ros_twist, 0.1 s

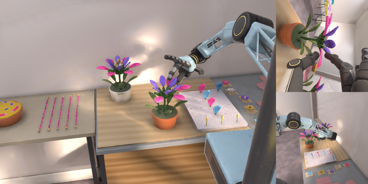R 756 220 212, -67 72 -20, -21 8 97, 15, tips 0 -21 176, 30 122 159, 0 18 178, -30 121 159. Camera -433 467 864, 86 -6 -51, -9 -100 -3

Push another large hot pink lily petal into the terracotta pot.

twist: {linear: {x: 0.000, y: 0.000, z: 0.000}, angular: {x: 0.00, y: 0.00, z: 0.00}}
gripper: {position: 0.017}
thumb: {thumb_x: 0.000, thumb_y: 0.000, thumb_z: 0.000}
index: {index_x: 0.000, index_y: 0.000, index_z: 0.000}
middle: {middle_x: 0.000, middle_y: 0.000, middle_z: 0.000}
ring: {ring_x: 0.000, ring_y: 0.007, ring_z: -0.014}
